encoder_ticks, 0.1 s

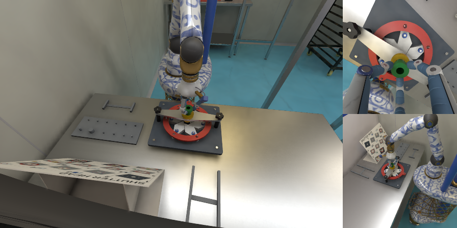R joints -20 14 -8 116 4 50 91, 439 95 146, 0 3 -100, 15 -99 -3, 34, tips 0 -25 146, 22 13 146, -21 12 146. Torso joints 559. Base. Camera 920 108 620, -67 -12 -73, -16 99 -1
1818,2208,1958,3366,2098,2616,3081,34,0,-25,146,22,13,146,-21,12,146,559,0,0,2048

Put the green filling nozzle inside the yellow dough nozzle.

1819,2213,1959,3371,2099,2605,3080,19,0,-15,143,10,5,140,-9,6,141,559,0,0,2048
